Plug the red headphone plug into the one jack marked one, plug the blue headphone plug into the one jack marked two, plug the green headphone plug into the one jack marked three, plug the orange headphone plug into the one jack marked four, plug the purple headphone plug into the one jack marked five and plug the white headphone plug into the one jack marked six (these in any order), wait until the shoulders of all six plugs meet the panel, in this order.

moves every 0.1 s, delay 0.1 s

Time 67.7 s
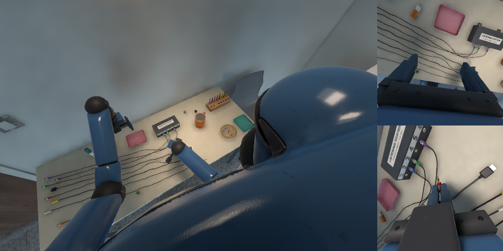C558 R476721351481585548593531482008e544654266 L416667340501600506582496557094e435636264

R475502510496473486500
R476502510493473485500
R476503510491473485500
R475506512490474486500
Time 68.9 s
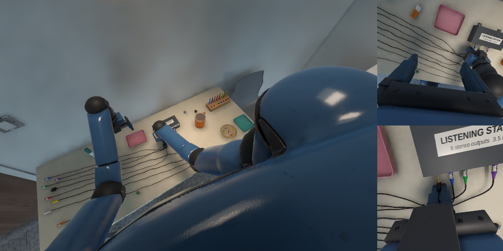C558 R454731364489598518586500551008e513647299 L416667340501600506582496557094e435636264

R499499502
R498498503
R497498504
R497500504
R497500504
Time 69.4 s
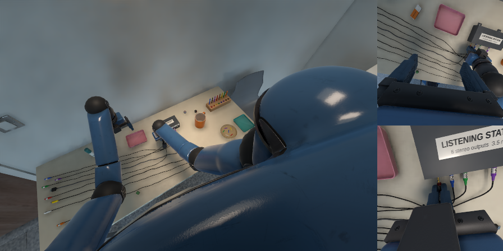C558 R453730365489598518586500551008e512646300 L416667340501600506582496557094e435636264

R498500504
R498500503
hold
hold
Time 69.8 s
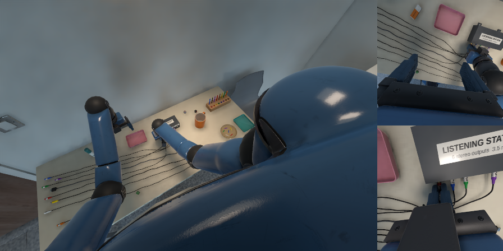C558 R453731366489598517586500551008e510645302 L416667340501600506582496557094e435636264

hold
R497499505
R495499508
R494499510
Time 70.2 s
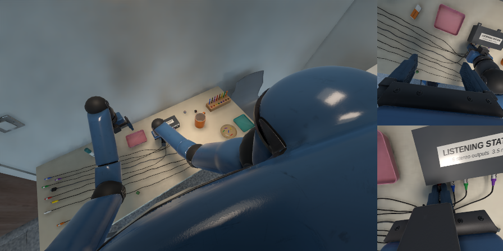C558 R452730367489598517586500551008e510645302 L416667340501600506582496557094e434636264

R493499512
hold
R495499509
hold
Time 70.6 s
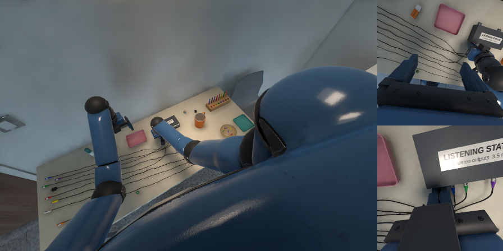C558 R451731369490598516586500551008e507643306 L415667340501600506582496557094e434636265

hold
R497499504
R500499500
R500499499
R500499499
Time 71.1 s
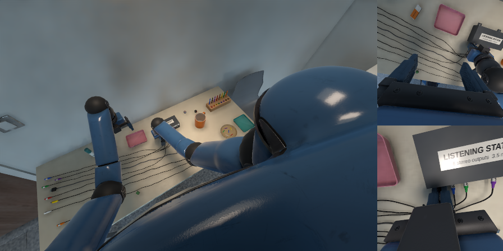C558 R452730368489598517586500551008e509644303 L416667340501600506582496557094e435636264

hold
hold
R500499499501500500514
R500499499500500500509
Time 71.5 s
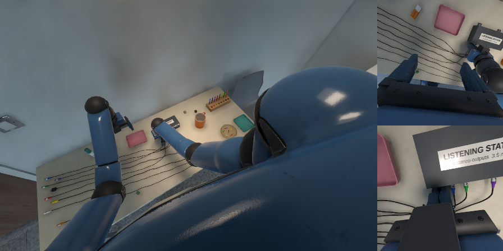C558 R452731368489598518586500551008e509644303 L416667340501600506582496557094e435636264

hold
hold
hold
hold
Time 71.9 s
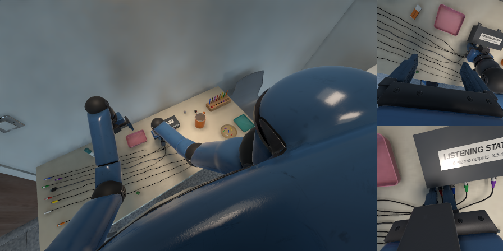C558 R451730368489598518586500551017e509644303 L416667340501600506582496557094e435636264

R501499500
R502491498
R504482495501501501500
R513480489504509504500
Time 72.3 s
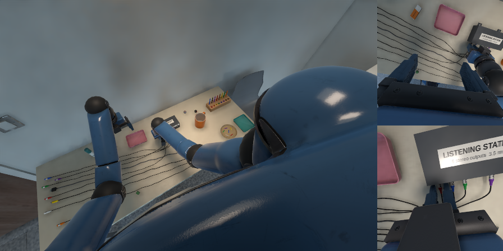C558 R452728367489598518586500551017e510645302 L416667340501600506582496557094e435636264

R523482482507518507500
R529487479509523511500
R531492479510525513500
R531495479509527515500
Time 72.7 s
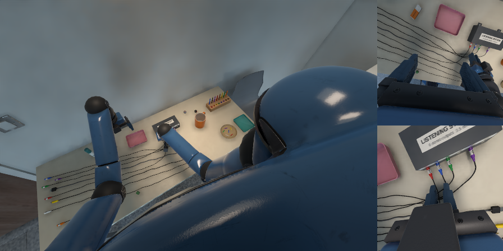C558 R462721360484593532596508527017e524652287 L416667340501600506582496557094e435636264

R529497480507527516500
R529498481504528515500
R529499480501529514500
R529501479497529511500
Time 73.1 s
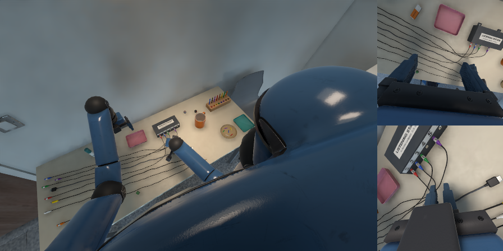C558 R475719351481586547595529487017e541654269 L416667340501600506582496557094e435636264

R529502479493529508500
R528504480490529504500
R527506479487528501500
R526506479484527498500
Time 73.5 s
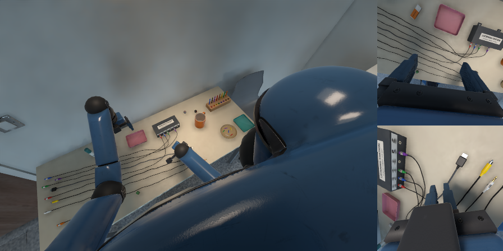C558 R488720342492590543577533445017e548653262 L416667340501600506582496557094e434636264

R527507479483527495500
R528509478483527493500
R528510477484525492500
R525510479488520494500
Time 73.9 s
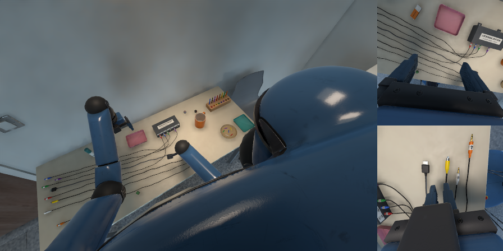C558 R500724332512597519549511413017e547653263 L416667340501600506582496557094e435636264

R519508483493514496500
R511505490496507497500
R504502497
hold
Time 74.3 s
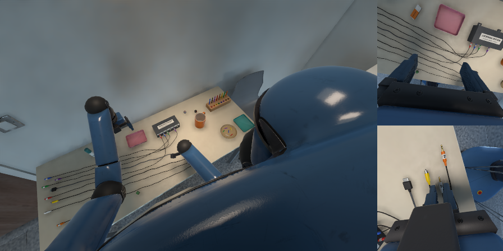C558 R506727327520598507533500406017e546653263 L416667340501600506582496557094e434636264

R500500500500500500500
R499500499
R496506498
R494513498500499500500
R495516499
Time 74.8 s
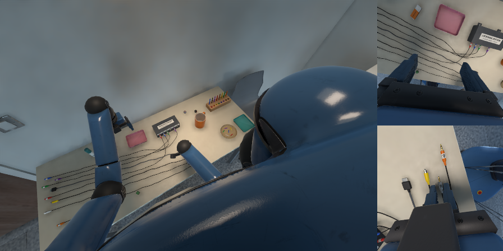C558 R506728326520598507533500406017e546653263 L416667340501600506582496557094e435636264

R497515499
R499512500
R500508500
R500504500
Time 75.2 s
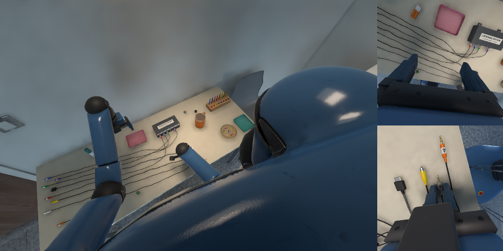C558 R505735326520598507534500406017e544654265 L416667340501600506582496557094e435636264

hold
hold
R500501499500500500483
hold
hold
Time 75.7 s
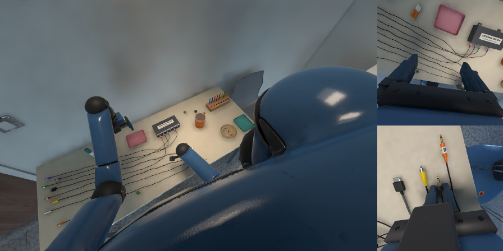C558 R504735326520598507534500406017e544654265 L416667340501600506582496557094e435636264

hold
hold
hold
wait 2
R500493504
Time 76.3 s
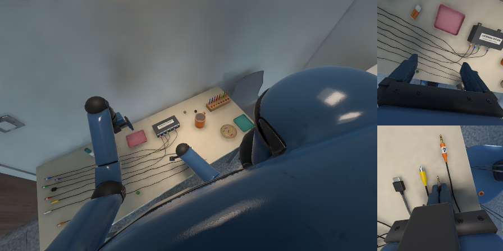C558 R504735326520598507534500406008e544654265 L416667340501600506582496557094e435636264

R499485508501498501500
R496476513505490503500
R496472516509482504500
R495475520513478505500
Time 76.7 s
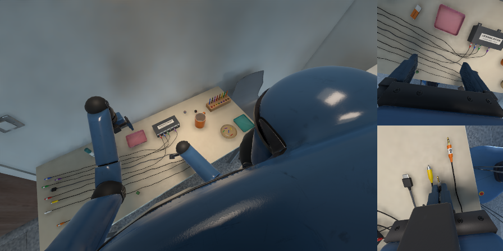C558 R504729329517598511540504408008e545653264 L416667340501600506582496557094e435636264

R494481523516476505500
R493488525517476503500
R492494526517476501500
R492497526515475499500
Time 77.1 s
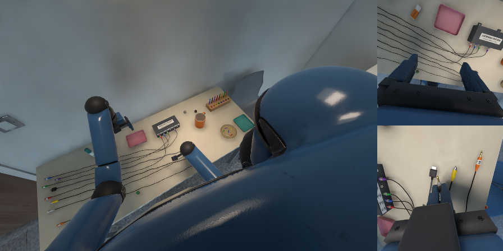C558 R501721339503593536567525430008e550652258 L416667340501600506582496557094e434636264

R492499526514474496500
R491500526511474493500
R490501526507474491500
R490501526503474489500
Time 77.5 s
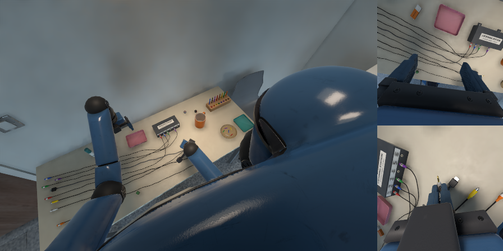C558 R497720350490585552589531467008e549652257 L416667340501600506582496557094e435636264

R491501526499474487500
R491502525495475486500
R490503525492475487500
R490503526489475488500
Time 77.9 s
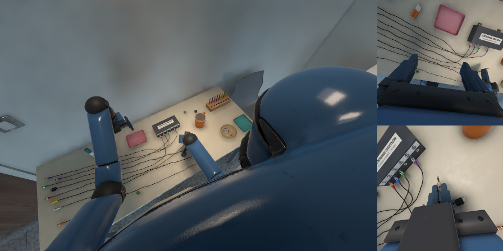C558 R493721362486587547599513505008e541654267 L416667340501600506582496557094e435636264

R490503527488476488500
R490508527488477490500
R489513525489479492500
R491516519493486495500
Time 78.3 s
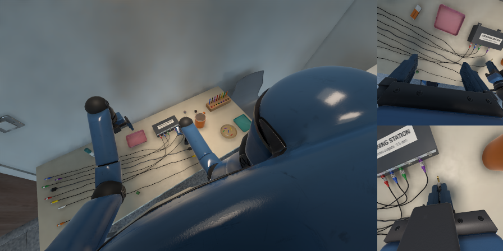C558 R488724374488596526592501539008e530653288 L416667340501600506582496557094e435636264

R493516513497494498500
R495511509499498500500
R495504508
hold
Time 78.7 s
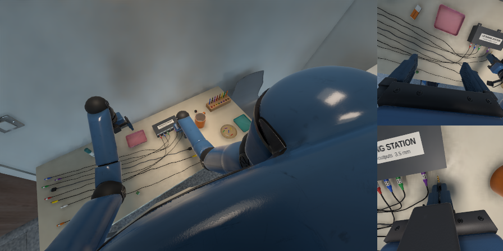C558 R485730380489598517586500552008e524649301 L416667340501600506582496557094e435636264

hold
R500500500
hold
hold
R499499502
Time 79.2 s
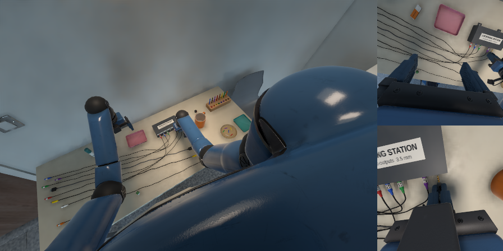C558 R484731382489598518586500552008e523648303 L416667340501600506582496557094e435636264

R498499504
R497499504
R497500504
R497500504
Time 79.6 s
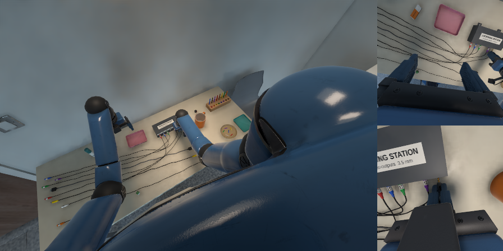C558 R483730383489598518586500551008e522647304 L416667340501600506582496557094e435636264

R498500504
hold
R499500502
hold
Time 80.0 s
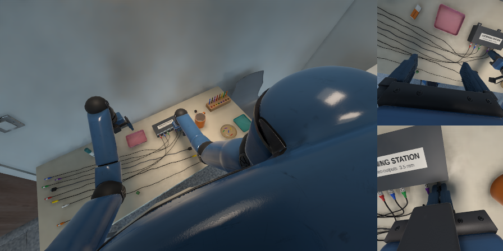C558 R483730384489598517586500552008e521646306 L416667340501600506582496557094e434636264

hold
R497500505
R495500508501500500500
R494500510
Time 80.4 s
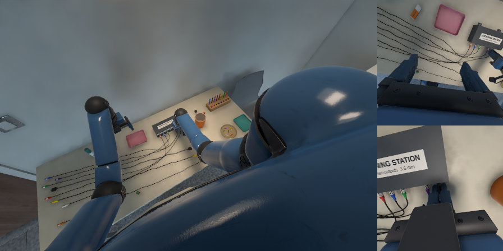C558 R482730385489598517586500551008e521646307 L416667340501600506582496557094e435636264

R493500512
R494500510
hold
hold
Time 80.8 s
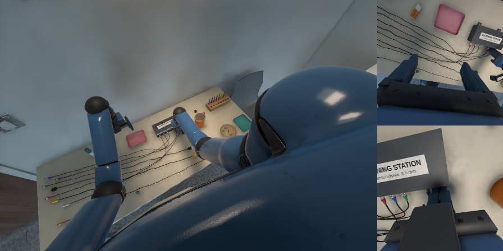C558 R481731387490598516586500551008e519644311 L415667340501600506582496557094e434636265

hold
R498500504
R500500500
R501499499
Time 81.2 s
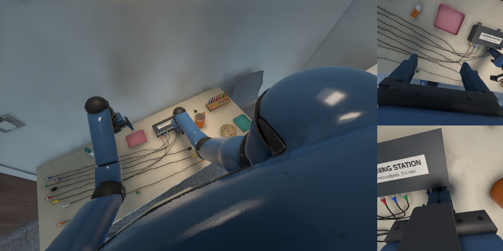C558 R481731387490598517586500551008e519645310 L415667340501600506582496557094e434636265

hold
hold
hold
R500499500500500501514
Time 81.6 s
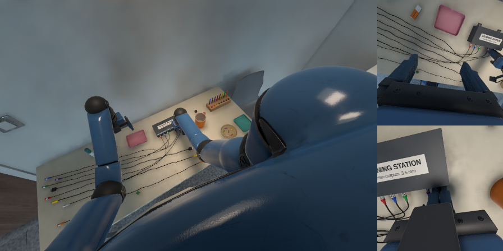C558 R482731386490598518586500551008e521646307 L416667340501600506582496557094e435636264

R500499499500500500509
hold
hold
hold
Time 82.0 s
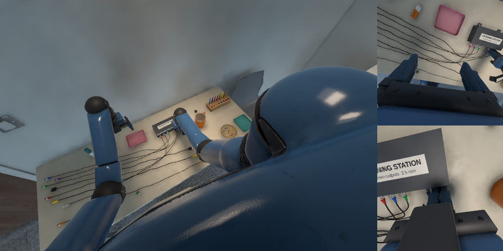C558 R482731386490598518586500551008e521645307 L416667340501600506582496557094e435636264

hold
R500499500
R501491499
R503483495500501501500
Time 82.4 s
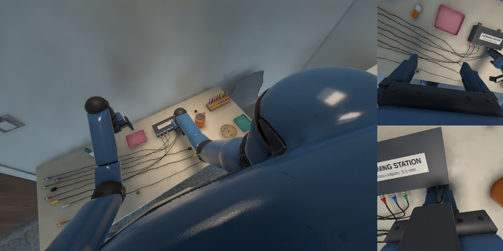C558 R482730386490598518586500551017e520646308 L416667340501600506582496557094e435636264

R510480486504508503500
R518481476508516505500
R523487470511522507500
R524492468514525510500
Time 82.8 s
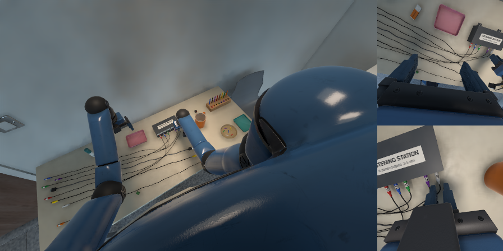C558 R486722380488596525591501541017e527651294 L416667340501600505582496557094e435636264

R524494469514526512500
R523495471512526513500
R523497471509527513500
R523499470505528513500
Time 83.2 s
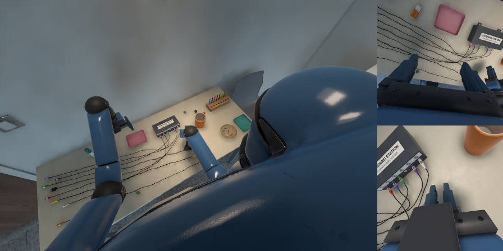C558 R496719367487587548599512505017e539654269 L416667340501600506582496557094e434636264

R523500470500529511500
R523502470496529509500
R523504470491528507500
R522506470487528505500
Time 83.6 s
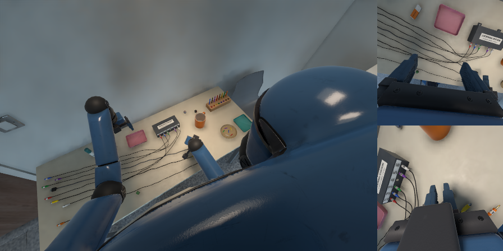C558 R506719354495585553589528463017e547652255 L416667340501600506582496557094e435636264

R521507471484527502500
R520508470482526499500
R521510469482525498500
R522512468483524497500
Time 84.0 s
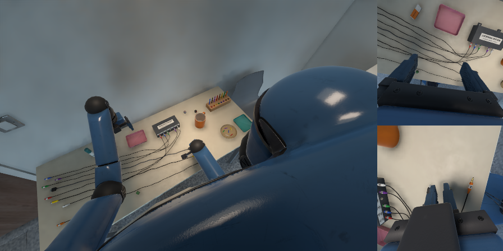C558 R516722341509594532565519426017e548651253 L416667340501600506582496557094e435636264

R519511471487519497500
R514508478492512498500
R508504487496506499500
hold
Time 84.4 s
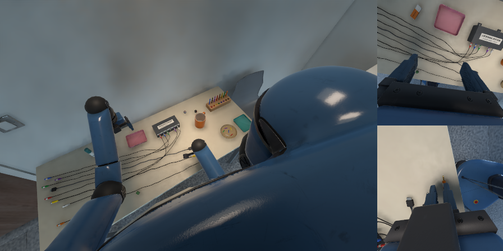C558 R524726329519598510541501409017e547652253 L416667340501600506582496557094e435636264

R500500500
hold
R499501500
R497507499
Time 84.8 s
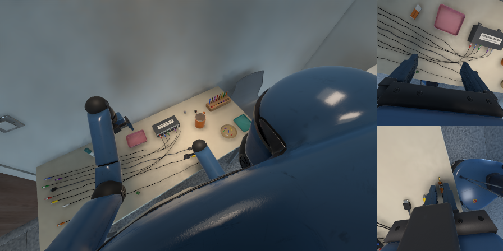C558 R525727328519598508540500408017e547651253 L416667340501600506582496557094e435636264

R494514498
R495516498
R497515499
R499512500
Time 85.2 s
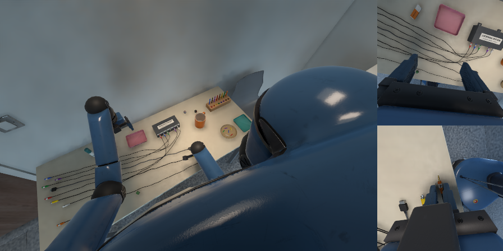C558 R523732327519598508540500408017e547652254 L416667340501600506582496557094e435636264

R500509500
hold
hold
hold
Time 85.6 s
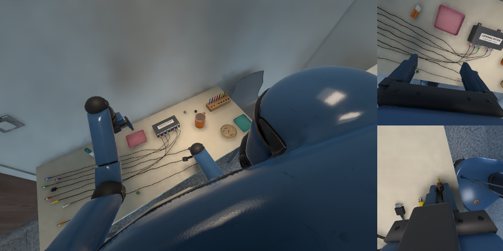C558 R522735327519598508540500408017e547652255 L416667340501600506582496557094e435636264

R500502500500500500483
hold
hold
hold
hold
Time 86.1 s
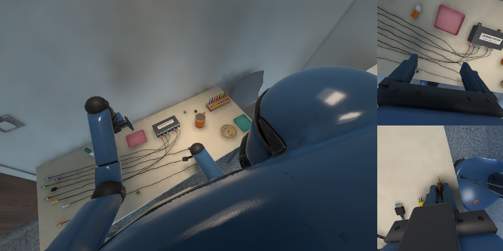C558 R522735327519598508540500408010e546652256 L416667340501600506582496557094e435636264

hold
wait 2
R497493503
R493484507501497501500
R489474512506489502500
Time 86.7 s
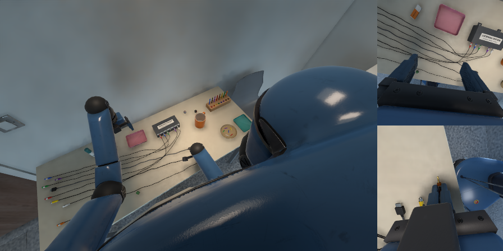C558 R522734328519598508540500408008e546652256 L416667340501600506582496557094e435636264

R485468515511482503500
R480472519515477503500
R478481522518475503500
R476489524518473503500
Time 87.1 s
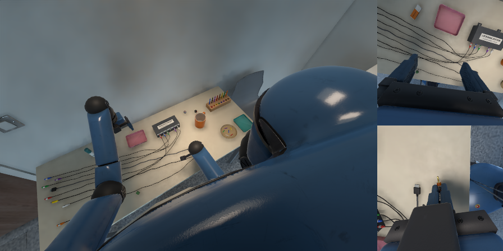C558 R515723334511596526560514422008e550651252 L416667340501600506582496557094e435636264

R474496524517473501500
R473500525515472498500
R472501525511471495500
R472501525506471492500
